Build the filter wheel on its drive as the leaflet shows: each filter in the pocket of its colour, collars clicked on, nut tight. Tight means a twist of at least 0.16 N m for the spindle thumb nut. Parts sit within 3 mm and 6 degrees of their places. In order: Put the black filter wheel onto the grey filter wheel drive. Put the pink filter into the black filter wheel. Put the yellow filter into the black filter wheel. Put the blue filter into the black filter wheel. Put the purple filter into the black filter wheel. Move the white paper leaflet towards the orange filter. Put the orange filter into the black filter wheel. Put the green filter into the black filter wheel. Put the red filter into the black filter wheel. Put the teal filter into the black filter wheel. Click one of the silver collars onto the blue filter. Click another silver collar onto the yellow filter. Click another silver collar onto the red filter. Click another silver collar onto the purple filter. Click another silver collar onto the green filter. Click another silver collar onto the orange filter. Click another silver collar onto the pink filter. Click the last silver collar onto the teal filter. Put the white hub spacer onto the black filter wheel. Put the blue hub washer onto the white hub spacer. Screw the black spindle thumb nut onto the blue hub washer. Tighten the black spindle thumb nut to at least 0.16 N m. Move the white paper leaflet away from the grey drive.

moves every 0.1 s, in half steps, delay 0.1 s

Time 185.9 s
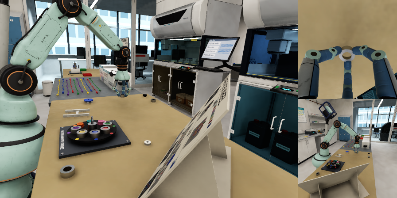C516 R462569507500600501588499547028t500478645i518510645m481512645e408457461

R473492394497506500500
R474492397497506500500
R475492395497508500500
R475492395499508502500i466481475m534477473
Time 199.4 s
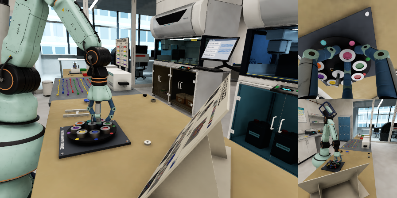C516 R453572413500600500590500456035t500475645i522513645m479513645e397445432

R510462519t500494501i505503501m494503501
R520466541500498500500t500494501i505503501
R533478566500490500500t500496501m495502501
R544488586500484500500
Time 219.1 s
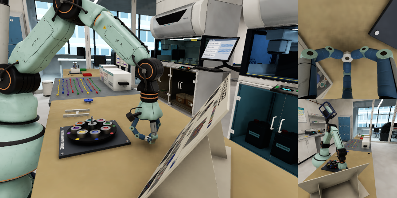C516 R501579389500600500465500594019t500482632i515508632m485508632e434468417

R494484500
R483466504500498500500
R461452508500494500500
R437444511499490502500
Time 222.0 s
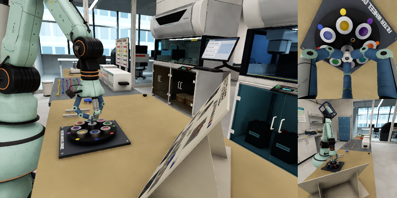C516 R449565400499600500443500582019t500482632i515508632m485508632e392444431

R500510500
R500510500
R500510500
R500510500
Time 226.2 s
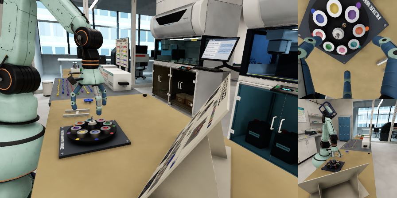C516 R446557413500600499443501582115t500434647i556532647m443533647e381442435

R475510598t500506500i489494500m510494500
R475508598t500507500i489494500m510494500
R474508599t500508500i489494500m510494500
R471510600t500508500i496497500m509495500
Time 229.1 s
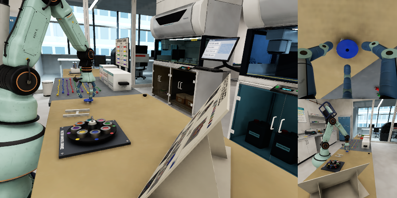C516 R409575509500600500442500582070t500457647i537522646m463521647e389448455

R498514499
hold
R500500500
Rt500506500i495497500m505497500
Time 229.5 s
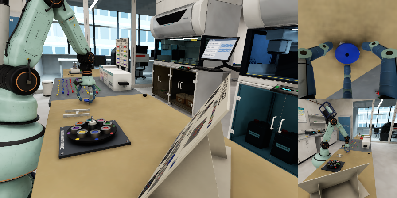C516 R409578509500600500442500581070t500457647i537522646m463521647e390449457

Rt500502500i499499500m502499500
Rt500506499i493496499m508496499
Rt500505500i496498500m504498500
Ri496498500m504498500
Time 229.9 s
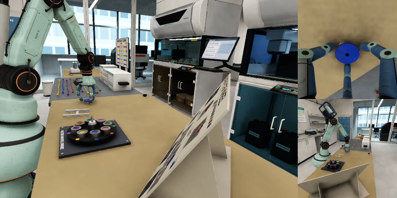C516 R409578509500600500442499581060t500462646i533519646m468519646e390449457

Rt500504501i497498501m504498501
Rt500504500i497498500
Rt500503499m502498499
Rt500508498i492495498m509495497
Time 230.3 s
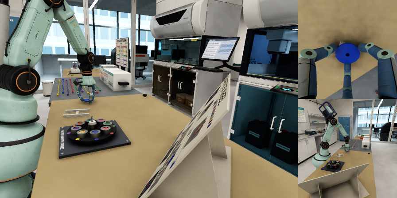C516 R409578509500600500442499581052t500466647i529517646m471517647e390449457

Rt500512496i485491495m515491494
Rt500513496i483490494m517490494
R500492500i484492494
R500484500t500511496i485493494m515491494
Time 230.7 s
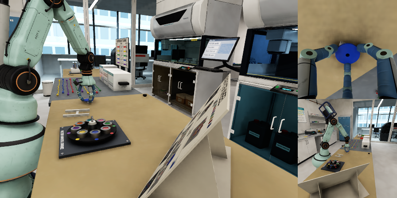C516 R409578509500600500442500581048t500468646i528515646m472516646e390449457

R500488500t500511497i486494495m514492495
R500496500t500510497i487494496m513492495
hold
hold
R504486493
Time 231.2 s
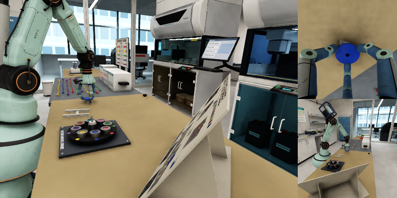C516 R409576509500600500442499581048t500468646i528516646m472516646e389448456

R510470480
R524468452
R537474428
R544480414t500509497i487495495
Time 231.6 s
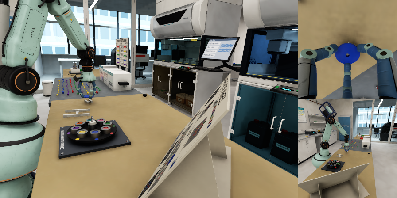C516 R413571502499600501442499581048t500468646i528516646m472516646e387446449

R546484405498500499500
R548486403
R549486405
R550486403t500511496i486493495m516491494
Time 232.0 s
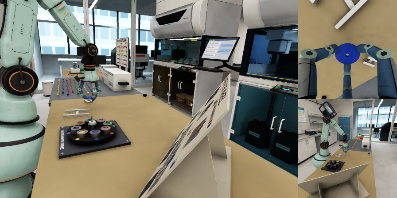C516 R423567481499600501442499581048t500468646i527516646m472516646e382442438

R549486402t500512496m517491493
R548486403i485493494
R546486402
R545486401496502499500
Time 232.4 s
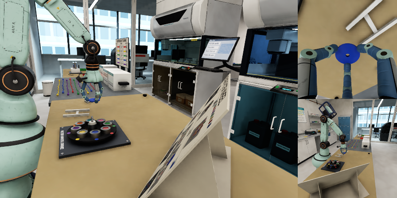C516 R433564460499600502442498581048t500469646i527516646m472516646e377441434

R545486401
R543486399
R542486398
R536486396
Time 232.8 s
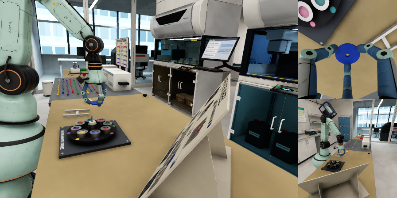C516 R443561439499600501443498582048t500469646i527516646m472516646e376441435

R530486396
R520486395
R513488397
R507492405
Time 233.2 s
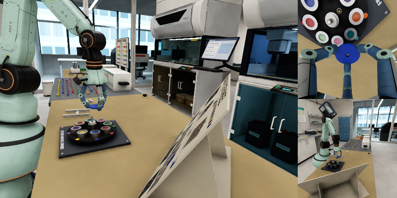C516 R448557416499600502443498582048t500469646i527516646m472516646e381442435

R503498418
R504508445
R502518470
R501514487
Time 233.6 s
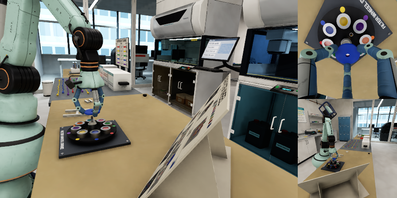C516 R449558401500600501443499582048t500469646i527516646m472516646e387443433

hold
R500500500498500499500
hold
hold
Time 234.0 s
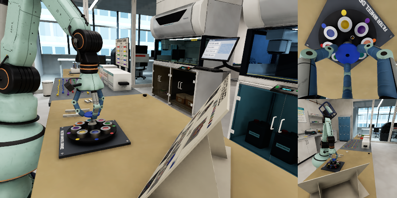C516 R448559400500600500443500582048t500469646i527516646m472516646e388443432

hold
R500504500
R500506497
R500508497
R500510500
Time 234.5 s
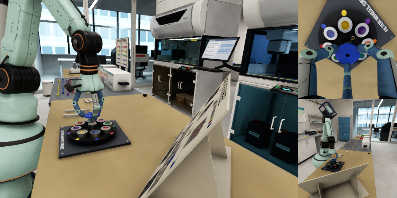C516 R449560400500600500443500582048t500469646i527516646m472516646e389443432

R500510500i484494494m517491493
R500510500
R500510500
R500512500
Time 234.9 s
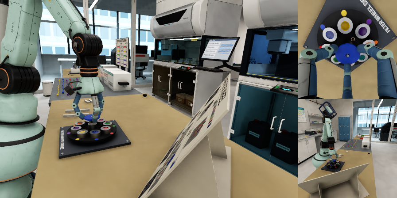C516 R449562400500600500443500582048t500469646i527516646m472516646e390443432

R500512500
R500510500
R500510500
R500508500
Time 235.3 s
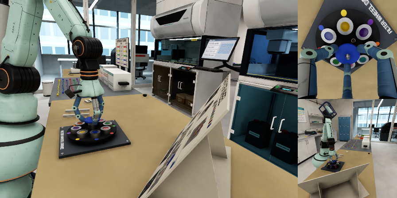C516 R449565400500600500443500582048t500469646i527516645m472516646e392444431

R500498500
R500498500
hold
hold
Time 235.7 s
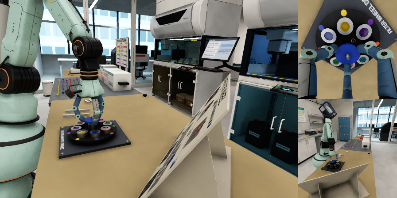C516 R449565400500600500443500582048t500469646i527516645m472516646e392444431

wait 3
R500502500
Ri485493495m518492494
R500504500
hold
hold
R500500500
R497498500
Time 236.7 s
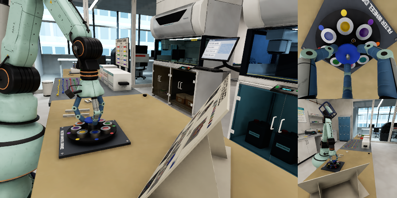C516 R449565400500600500443500582048t500469646i527516645m472517646e392444431

R499500502
R502498501m518490493
R503498500
R503500500
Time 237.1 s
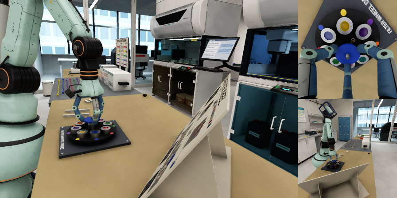C516 R449565400500600500443500582048t500469646i527516646m472517646e392444431

hold
R501502498
R501504498
R500504500
R502504501
R501502498
R501500498
Rt499510497m517491494
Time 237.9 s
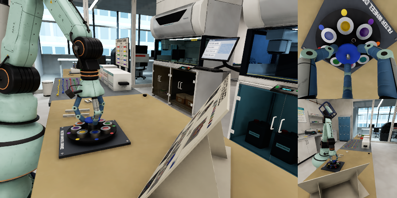C516 R449565400500600500443500582048t500469646i527517646m472517646e392444431

R500502500
hold
R500504500
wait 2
R498502496
hold
R496500499
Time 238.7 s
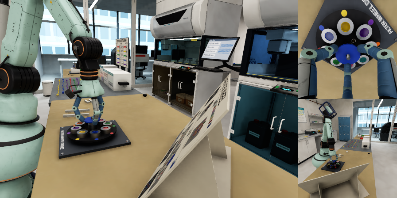C516 R449565399500600500443500582048t500470646i527517646m472517646e392444431

R497498500
R500500500
hold
R501502498
R501504498t499510497i484494495m518490493
R500504500
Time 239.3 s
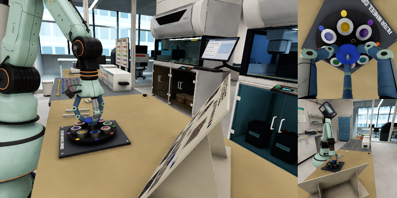C516 R448565399500600500443500582048t500469646i527517646m472517646e392444431

hold
R499502502
R497500503
hold
R500498503
R502496504
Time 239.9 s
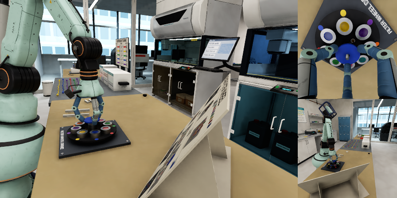C516 R448565400500600500443500582048t500469646i527517646m472517646e392444431

R502498504
R500502503
R500502500t499510497i485494495m518492494
R498504499
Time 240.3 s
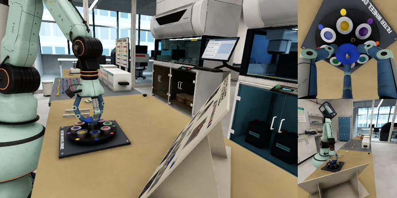C516 R448565400500600500443500582048t500469646i527517646m472516646e392444431

Rt499509497i486494495m517492494
R500504500
hold
Rt499510497i485494495m518491493
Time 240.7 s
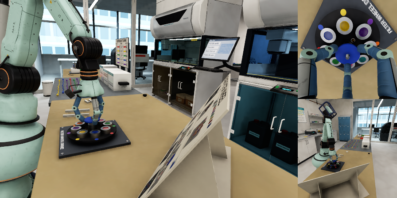C516 R448565400500600500443500582048t500469646i527516646m472517646e392444431

R502498501
R502498501
Rt499510497m519490493
R500502500
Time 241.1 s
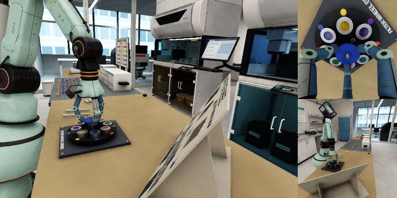C516 R449565400500600500443500582048t500469646i527516646m472517646e392444431

R500504500
R500504500t499510497m517492494
R500504500
hold
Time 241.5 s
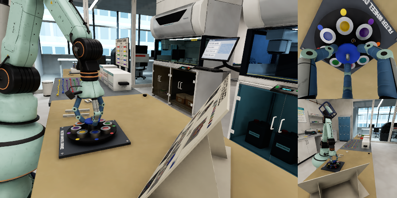C516 R449566400500600500443500582048t500469646i527516646m473517646e392444431

R500504500
hold
R500504500
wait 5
R500500500t499510497i484495495m517491494
hold
hold
hold
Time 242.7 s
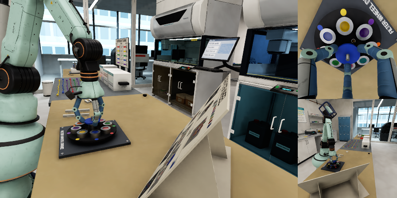C516 R449566400500600500443500582048t500469646i527517646m472517646e393444431

hold
Rt499509498i486496496m515492495
Rt500504499i494498498m507496498
Rt500499500i501500500m500501500
Rt500497500i502501500m498501500
Rt500496500i503502500m496502500
Rt500494500i505503500m495503500
Rt500495500
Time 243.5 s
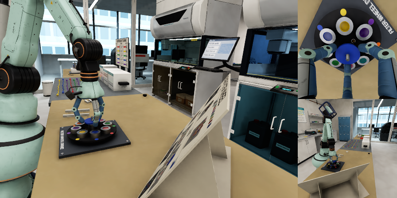C516 R449566400500600500443500582055t500465646i530518646m469518646e393444431

Rm497501500
Rm499500500
R500486500
R500468500t500502500i499499500m502499500
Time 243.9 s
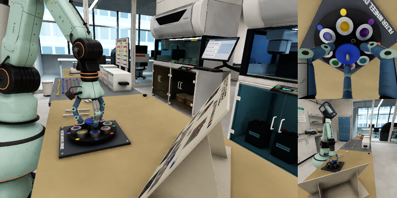C516 R449566400500600500443500582063t500461646i534520646m466520646e393444431

R502458510t500505500i492495500m504498500
R506458524i495497501
R516468551t500505500m504497500
R523484579500502500500t500505500i497498500m504497500
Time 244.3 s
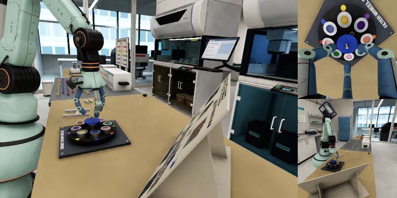C516 R450557404500600500443500582054t500465646i529517647m469518646e387443433

R529496597503504500500m504498500
R531504604504504498500i496497499
R531508604504506498500i499499500m501500500
R529508606504508498500t500504499i496497499m504497499
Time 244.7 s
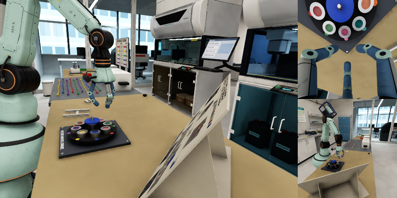C516 R456556425501600500445500584045t500469646i526515646m473516646e385443435

R531508607504508498500t500501500i501500500m501499500
R531510607504506498500t500499500
R531510607504506498500
R531510607504508498500
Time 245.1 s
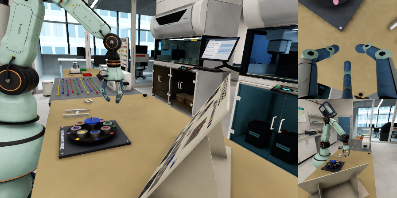C516 R463558448502600501450500586043t500470646i526514646m475515646e391444437

R532510606504508498500
R531510607504508498500
R529510606504508498500
R531510607504506498500
